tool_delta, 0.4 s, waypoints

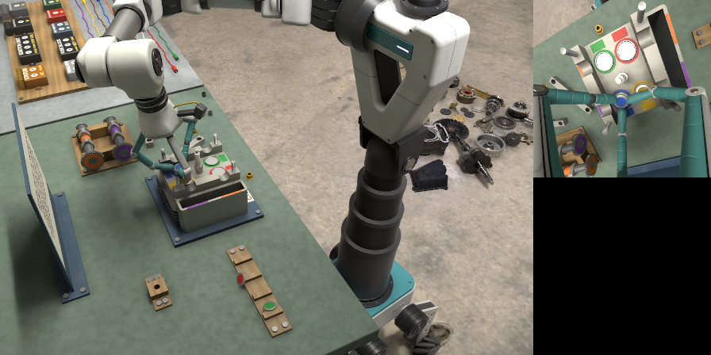R -180 709 783, 13 98 12, -47 17 -87, 18, tips 0 -16 167, 13 8 167, -13 8 168. Camera 777, 0 68 74, 100 0 0

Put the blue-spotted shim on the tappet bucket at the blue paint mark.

R499501504500500500485t500505498i497498498m504497498
